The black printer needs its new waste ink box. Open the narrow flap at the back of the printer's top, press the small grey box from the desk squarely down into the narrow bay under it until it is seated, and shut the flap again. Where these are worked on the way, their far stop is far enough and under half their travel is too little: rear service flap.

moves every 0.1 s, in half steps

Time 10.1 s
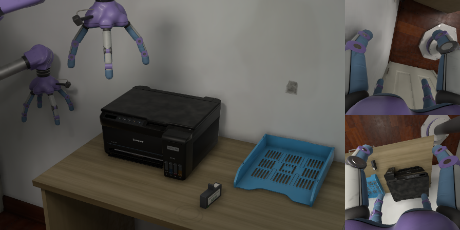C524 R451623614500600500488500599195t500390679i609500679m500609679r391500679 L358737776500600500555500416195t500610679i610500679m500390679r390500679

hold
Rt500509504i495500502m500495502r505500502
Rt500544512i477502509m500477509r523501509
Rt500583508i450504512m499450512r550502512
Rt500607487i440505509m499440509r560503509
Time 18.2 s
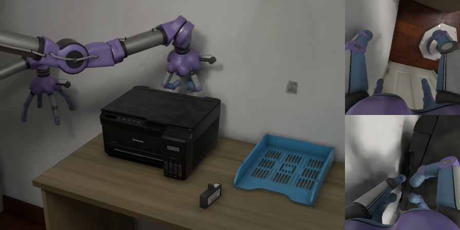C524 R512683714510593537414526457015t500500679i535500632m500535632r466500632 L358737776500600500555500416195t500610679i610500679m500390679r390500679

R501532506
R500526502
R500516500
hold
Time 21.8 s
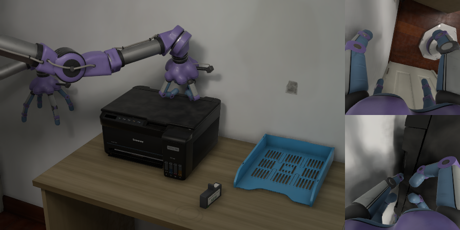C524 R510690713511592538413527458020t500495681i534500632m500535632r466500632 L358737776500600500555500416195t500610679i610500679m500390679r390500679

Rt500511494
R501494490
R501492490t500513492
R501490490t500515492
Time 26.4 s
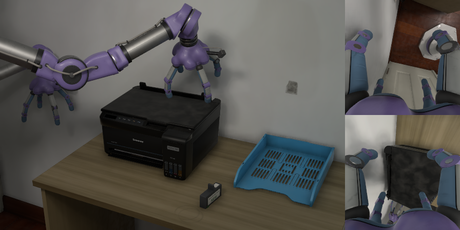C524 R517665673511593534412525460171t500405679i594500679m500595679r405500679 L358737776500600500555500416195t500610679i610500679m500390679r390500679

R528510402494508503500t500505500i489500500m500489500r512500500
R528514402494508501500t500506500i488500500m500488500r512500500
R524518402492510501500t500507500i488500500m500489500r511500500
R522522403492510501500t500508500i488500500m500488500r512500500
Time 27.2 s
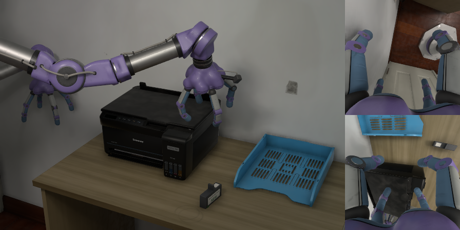C524 R527673634511596525407518469126t500422679i567500679m500568679r432500679 L358737776500600500555500416195t500610679i610500679m500390679r390500679

R511544408492510501500t500509500i488500500m500488500r512500500
R507550410492510501500t500511500i488500500m500488500r512500500
R504554415492510499500t500512500i488500500m500488500r512500500
R500562421492510499500t500512500i488500500m500487500r512500500
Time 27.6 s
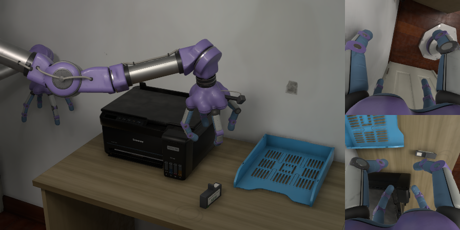C524 R529683615511598519405516474099t500435679i552500679m500554679r447500679 L358737776500600500555500416195t500610679i610500679m500390679r390500679

R495570428492512501500t500512500i488500500m500487500r512500500
R490574439492512501500t500513500i487500500m500487500r513500500
R488574451490510499500t500513500i487500500m500487500r513500500
R486566467492508499500t500513500i487500500m500487500r513500500
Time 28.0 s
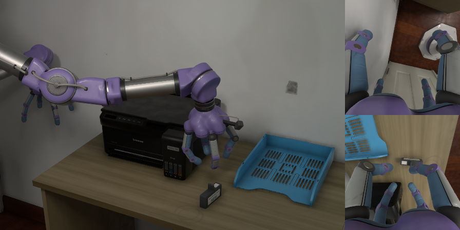C524 R527699599512599511403514482063t500453679i536500679m500537679r464500679 L358737776500600500555500416195t500610679i610500679m500390679r390500679

R488552481494508499500t500513500i488500500m500487500r513500500
R491532489t500513499i494500499m500493499r506500499
Rt500513499i495500499m500495499r505500499
Rt500502499i495500498m500495498r505500498
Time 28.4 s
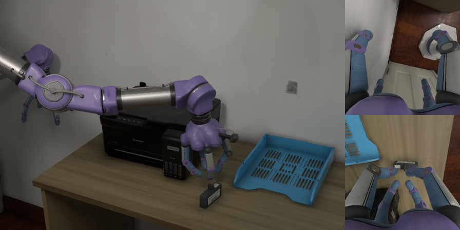C524 R525707596513599508402514485038t500468679i526500679m500526679r474500679 L358737776500600500555500416195t500610679i610500679m500390679r390500679

Rt500507496i484500493m500484493r516500493
R500500500t500504500i500500501m500499500r500500501
Rt500502502i504500502m500504502r496500502
Rt500500502
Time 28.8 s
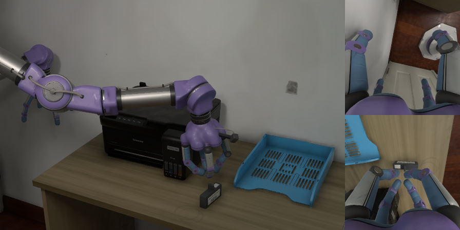C524 R525707596513599508402514485026t500475678i520500678m500520677r479500678 L358737776500600500555500416195t500610679i610500679m500390679r390500679

R502510498t500502499i497500498m500497499r503500498
R505522495500502502500t500502500i501500500m500501500r499500500
R505532495
R505534495m500503501
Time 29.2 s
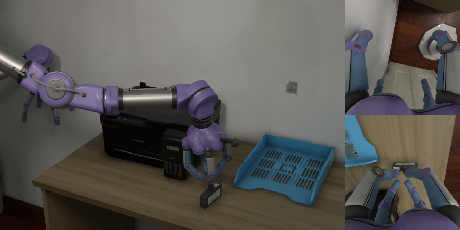C524 R526711596512599508402513486026t500476679i522500678m500522678r478500678 L358737776500600500555500416195t500610679i610500679m500390679r390500679

R503530496
R502524498
R500518500
R500514500
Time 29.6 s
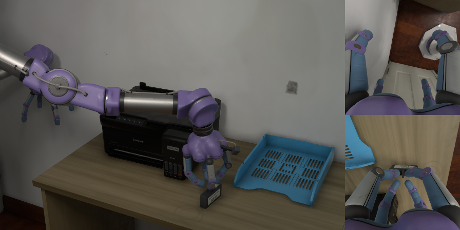C524 R526716595512599508402513486027t500476679i523500678m500523678r477500678 L358737776500600500555500416195t500610679i610500679m500390679r390500679

R500510500
R500508500
hold
hold
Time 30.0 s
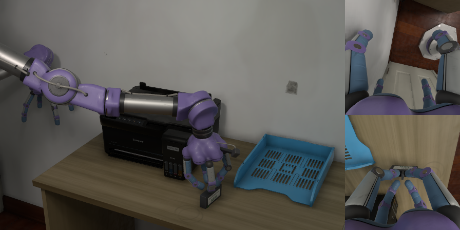C524 R526718595512599508402513486027t500476679i523500678m500523678r477500678 L358737776500600500555500416195t500610679i610500679m500390679r390500679

hold
Rt500502500i499500500m500499500r501500500
Rt500505500i496500500m500496500r504500500
Rt500505500
Rt500505500i496500500m500496500r504500500
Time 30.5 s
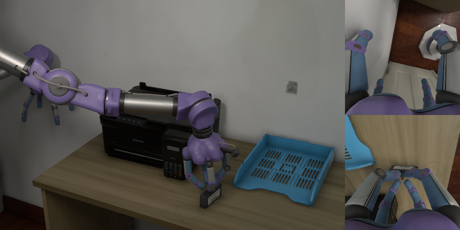C524 R526718595512599508402513486019t500481679i520500678m500520679r480500678 L358737776500600500555500416195t500610679i610500679m500390679r390500679

Rt500505500i496500500m500495500r504500500
Rt500505500i496500500r504500500
Rt500505500i496500500m500495500r504500500
Rt500500499i501500500m500495500r505500500
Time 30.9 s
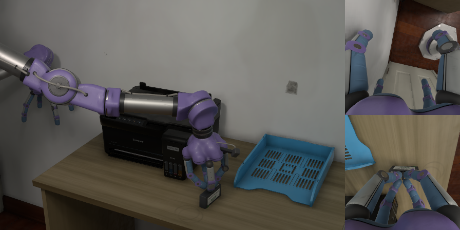C524 R526718595512599508402513486010t500486680i517501679m500515679r484500679 L358737776500600500555500416195t500610679i610500679m500390679r390500679

Rt500499499i501499500m500495500r505500500
Rm500499499r505500500
Rr505500500
Rm500501500r506500500
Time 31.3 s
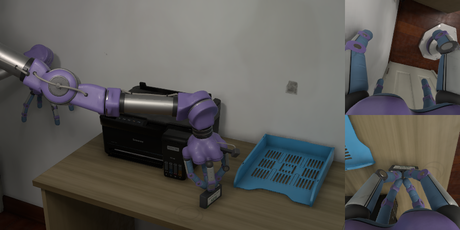C524 R526718595512599508402513486010t500484679i518500679m500513679r488500679 L358737776500600500555500416195t500610679i610500679m500390679r390500679

Rt500502499i497500498m500497499r503500498
Rt500508495i487500493m500487493r512500491
Rt500511494i483500491m500483490r516500489
Rt500511494i483499491m499483490r517500489
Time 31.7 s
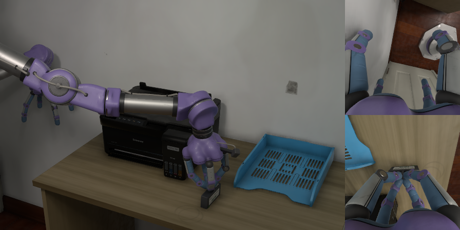C524 R526718595512599508402513486005t500486677i515501678m501511677r491499678 L358737776500600500555500416195t500610679i610500679m500390679r390500679

Rt500513493i481499489m499481488r520501487
R502494500t500515491i478499486m499478485r523501484
R500488500m499478485
R498472500i478499485m499477484r524501483
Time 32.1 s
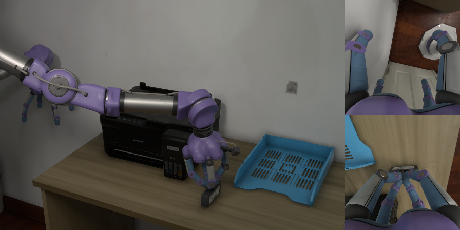C524 R526716595512599508402513486004t500487677i515501677m501510677r491499678 L358737776500600500555500416195t500610679i610500679m500390679r390500679

R494458503t500516490i477499485
R495462505i476499485m499475483r525501482
Rt500519488i473499482m499472480r528501479
Rt500520486i471499479m499470477r531501476
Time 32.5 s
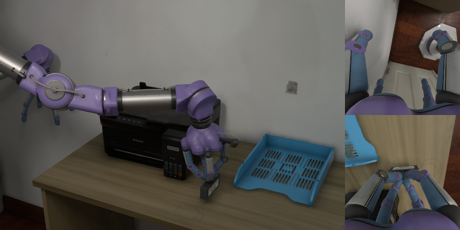C524 R525710596512599508402513486003t500487677i514501677m501510677r492499677 L358737776500600500555500416195t500610679i610500679m500390679r390500679

R500500500
hold
R498500500500504500500t500520487i471498480
R492500501500514500500
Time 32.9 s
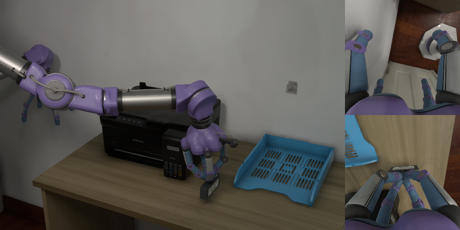C524 R525710596512599508402513488003t500487677i514501677m501510677r492499677 L358737776500600500555500416195t500610679i610500679m500390679r390500679

R486498502498528502500
R478496501498544502500
R470498502498556502500
R464500500498566502500
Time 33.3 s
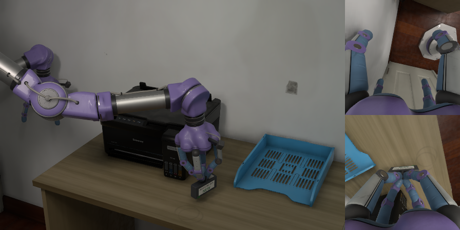C524 R521710596513599503402512516003t500487677i514501677m501510677r492499677 L358737776500600500555500416195t500610679i610500679m500390679r390500679

R462502503498574502500
R462506503498578502500m499469476
R462508501498576502500
R464510500498574504500
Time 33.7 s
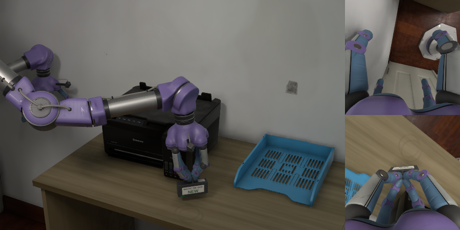C524 R513711596512599495424512564003t500487677i514501677m501510677r492499677 L358737776500600500555500416195t500610679i610500679m500390679r390500679

R466512498498572504500
R469514498498566504500
R473516497498556502500
R480516498498542502500
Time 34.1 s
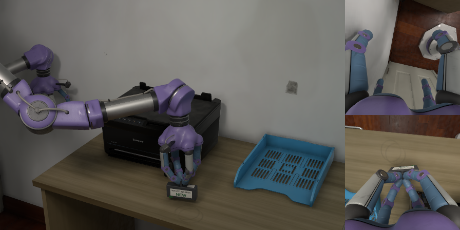C524 R505714595505599489465512593003t500487677i514501677m501510677r492499677 L358737776500600500555500416195t500610679i610500679m500390679r390500679

R486516498498528502500i472497481m498469476
R492514499500516502500
R496512498500508500500
R498510500500504500500m499470478
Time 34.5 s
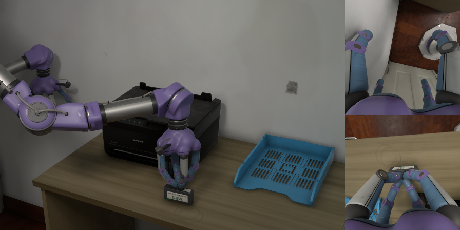C524 R504717595504599488475512596003t500487677i514500677m501510677r492499677 L358737776500600500555500416195t500610679i610500679m500390679r390500679

R500506500
R500504500
R500502500t500513492i481498488m499480486r521501486
Rt500503498i495500497m500495497r505500497
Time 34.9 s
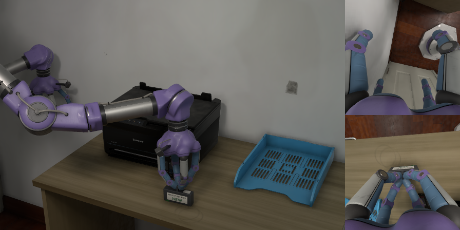C524 R504718595503599488476512596003t500487677i515500677m501510677r492499677 L358737776500600500555500416195t500610679i610500679m500390679r390500679

Rt500499500i501500500m500501500r499500500
Rt500497500i503500500m500503500r497500500
Rt500494500i506500500m500508500r491500500
Rt500491500i509499500m499510500r488501500
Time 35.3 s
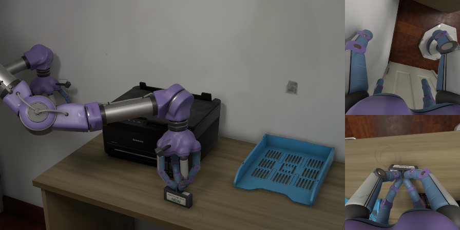C524 R504718595503599488476512596014t500481678i520501678m501515677r486499677 L358737776500600500555500416195t500610679i610500679m500390679r390500679

Rt500493501m499509501r489501501
Rt500497501i502499501
Rm499503501
Rr498500501
hold
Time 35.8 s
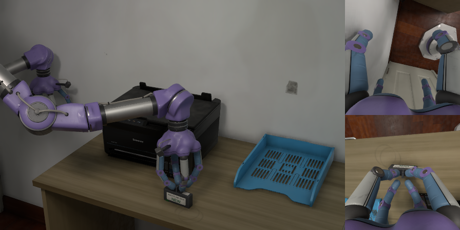C524 R504718595503599488476512596028t500476679i523500679m500524679r476500679 L358737776500600500555500416195t500610679i610500679m500390679r390500679

Rm500501501
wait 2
R500492500
R500478500
R500468498506498497500
R500466496514496496500
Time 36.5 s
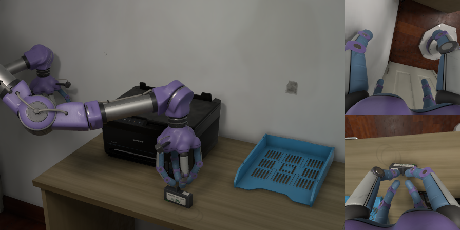C524 R504714595504599489475511596028t500476679i523500679m500524679r476500679 L358737776500600500555500416195t500610679i610500679m500390679r390500679

R497470494523494493500
R497474492531492490500
R497478490535490490500
R497482492537490489500
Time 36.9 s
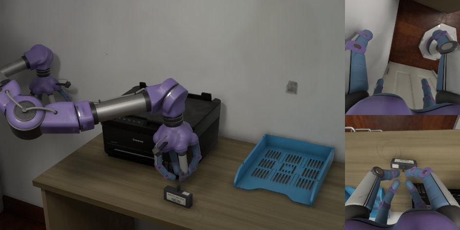C524 R503708594510599509470495595028t500476679i523500679m500524679r476500679 L358737776500600500555500416195t500610679i610500679m500390679r390500679

R497490494537490489500
R497494492537490489500
R497498492531492492500
R499500494521496493500
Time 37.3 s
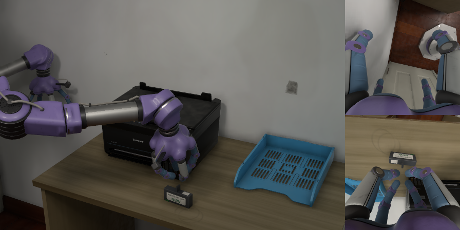C524 R503707594515593533463474589028t500476679i523500679m500524679r476500679 L358737776500600500555500416195t500610679i610500679m500390679r390500679

R500500496514498496500
hold
hold
hold
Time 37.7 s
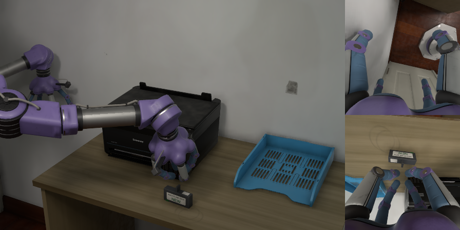C524 R503706594517591539462470587028t500476679i523500679m500524679r476500679 L358737776500600500555500416195t500610679i610500679m500390679r390500679

R500512500500508500500
R498524498500516500500
R496530498500520500500
R496530497500520498500
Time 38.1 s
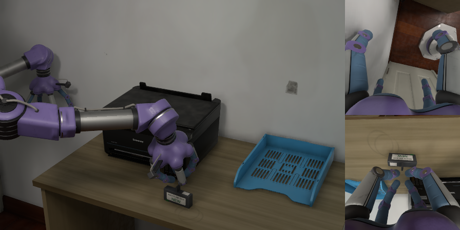C524 R503710593520591537470470590028t500476679i523500679m500524679r476500679 L358737776500600500555500416195t500610679i610500679m500390679r390500679

R496526498500514498500
R498522498
R500518500
R500514500
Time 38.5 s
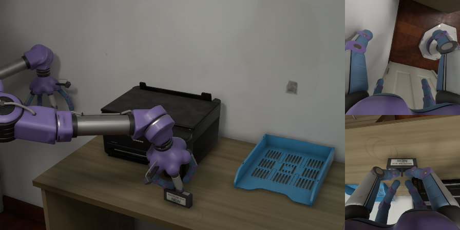C524 R502715593523591535475470592028t500476679i523500679m500524679r476500679 L358737776500600500555500416195t500610679i610500679m500390679r390500679

R500508500
R500506500
hold
hold
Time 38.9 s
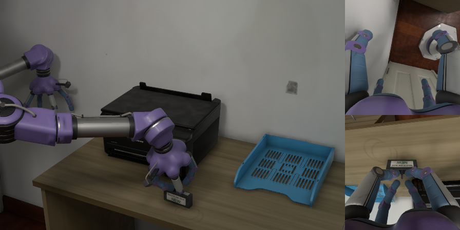C524 R502717593523591536475470592027t500477679i523500679m500524679r476500679 L358737776500600500555500416195t500610679i610500679m500390679r390500679

hold
Rt500504500i496500500m500495500r505500500
hold
Rt500504500i495500500m500494499r506500499
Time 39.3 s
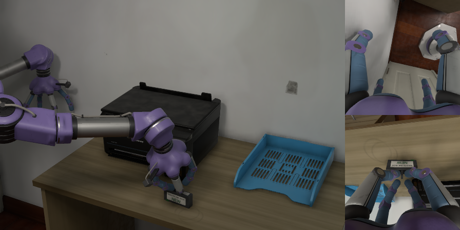C524 R502717593523591535475470592023t500479679i522500679m500522679r478500679 L358737776500600500555500416195t500610679i610500679m500390679r390500679

Rt500504500i495500500m500494499r506500499
Rt500504500i495500500m500495500r505500500
Rt500505500i495500500m500495500r505500500
Rt500499500i499500500m500495500r505500500
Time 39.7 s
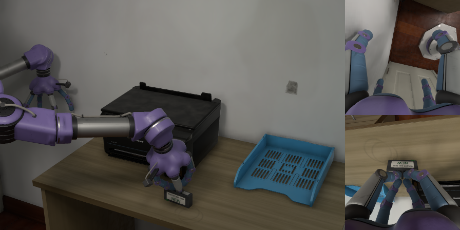C524 R502717593523591535475470592011t500484679i516500679m500515679r485500679 L358737776500600500555500416195t500610679i610500679m500390679r390500679

Rt500499500m500495500r506500500
Rt500506497i491500496m500493496r507500496
Rt500516492i478500487m500481487r519500487
R500502500t500522486i468500478m499470477r530501477
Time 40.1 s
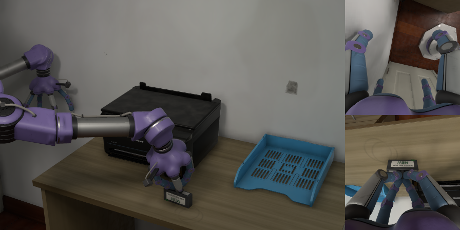C524 R502717593523591535475470592006t500486678i514501679m501511678r488499679 L358737776500600500555500416195t500610679i610500679m500390679r390500679

Rt500519488i471499480m499473480r527501480
hold
Rt500520487i469496478m501475481r527501480
R500500500i469496477r528502479
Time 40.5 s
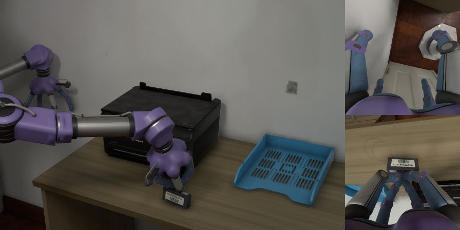C524 R502716593523591536475470592000t500487677i513503678m500507675r491498676 L358737776500600500555500416195t500610679i610500679m500390679r390500679

R500494500t500521486m500474480r528502479
R500478502
R503460506i468498476
R505460507t500516490i475498483m500481487r521502485
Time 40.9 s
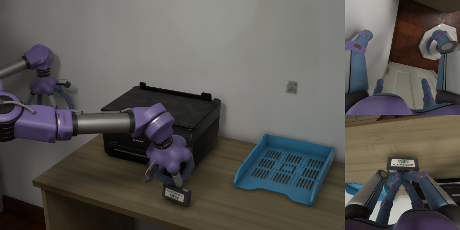C524 R502712594523591536475470592000t500487677i513502678m500507675r491498676 L358737776500600500555500416195t500610679i610500679m500390679r390500679

R502478504t500499500i499498499m500504502r499502501
R500494502t500506496i488497493m500493496r509502495
Rt500515491i476497485m500482488r521502486
Rt500522486i466498476m500471479r531502477
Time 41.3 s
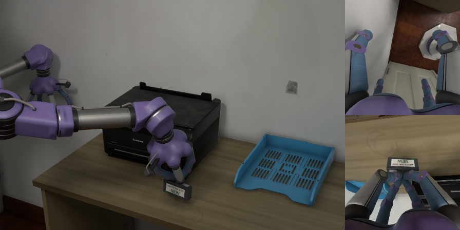C524 R503709594523591535475470592003t500486677i513502678m500508676r490498677 L358737776500600500555500416195t500610679i610500679m500390679r390500679

R500496500i468498476
R498474504500498502500m500473480r529502478
R495448509
R492422519498498500500
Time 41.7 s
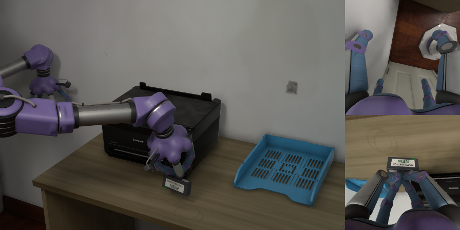C524 R503706595522591536475470592001t500487677i513502678m500507675r491498677 L358737776500600500555500416195t500610679i610500679m500390679r390500679

R489408528498496500500i468498477
R491404541498496502500
R492408551498496502500
R493414561498496502500
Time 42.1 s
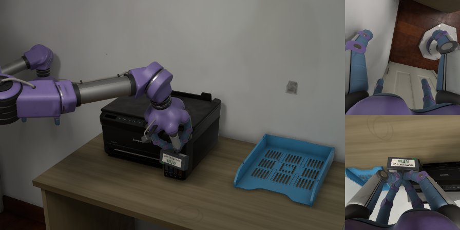C524 R500685603521591534473472592001t500487677i513502678m500507675r491498677 L358737776500600500555500416195t500610679i610500679m500390679r390500679

R494418567498496502500
R497426577500496500500
R498434583500496500500
R499442589498496502500
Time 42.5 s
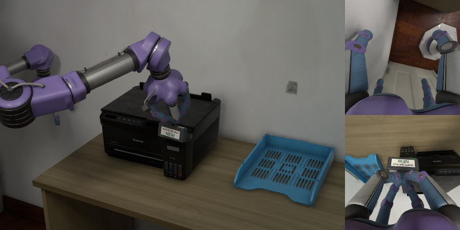C524 R499669618520592534471472591001t500487677i513502678m500507675r491498677 L358737776500600500555500416195t500610679i610500679m500390679r390500679

R501446593498496502500
R502454597498496500500
R502460598498496500500
R502468602
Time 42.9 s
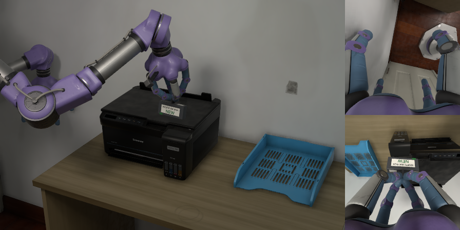C524 R499660635518592534468473591001t500487677i513502678m500507675r491498677 L358737776500600500555500416195t500610679i610500679m500390679r390500679

R503474604498496500500
R503480604498496500500
R505484606
R505490606498498500500t500518488i471498480m500476483r526502481
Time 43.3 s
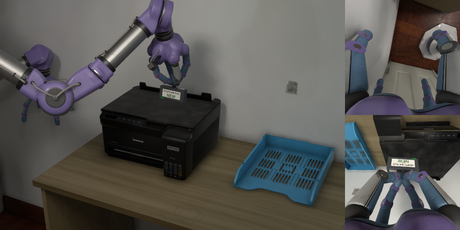C524 R500654660517593533466474590001t500487677i513502678m500507675r491498677 L358737776500600500555500416195t500610679i610500679m500390679r390500679

R505496606498496500500t500519487i470498478m500475481r528502479
R505502606t500521486i468498476m500473480r529502478
R507508606500498500500
R507512604500498500500
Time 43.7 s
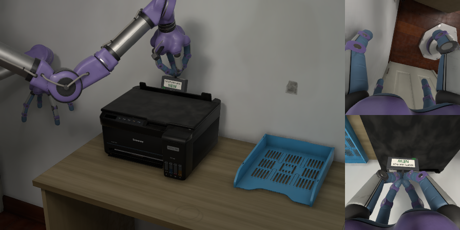C524 R501654682515593533464474590001t500487677i513502678m500507675r491498677 L358737776500600500555500416195t500610679i610500679m500390679r390500679

R509518604
R508524602498498498500
R508528600
R509530592500498498500
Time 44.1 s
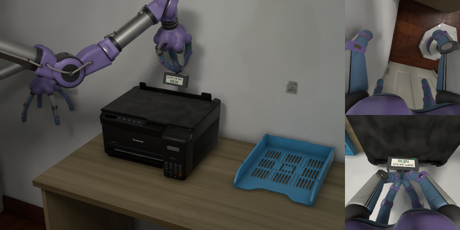C524 R503659704514594532463475589001t500487677i513502678m500507675r491498677 L358737776500600500555500416195t500610679i610500679m500390679r390500679

R510530579
R509526561
R507520543500500498500
R505512522
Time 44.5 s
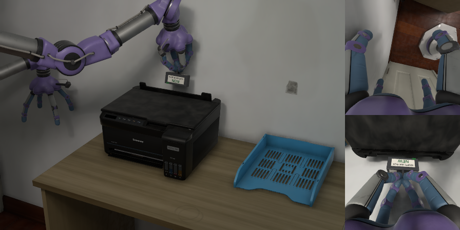C524 R504664717513594531462476589001t500487677i513502678m500507675r491498677 L358737776500600500555500416195t500610679i610500679m500390679r390500679

hold
R502500498502500500500
hold
hold
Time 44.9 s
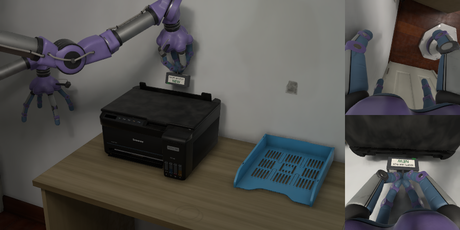C524 R504665719513594532461475589001t500487677i513502678m500507675r491498677 L358737776500600500555500416195t500610679i610500679m500390679r390500679

R496512500503498496500
R490524503507496495500
R492532503
R500530504
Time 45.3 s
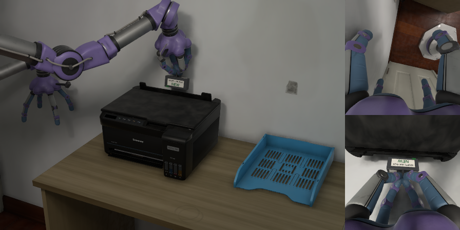C524 R503668720515592535459473587001t500487677i513502678m500507675r491498677 L358737776500600500555500416195t500610679i610500679m500390679r390500679

R502530502
R500528500
R498524496
R498522496
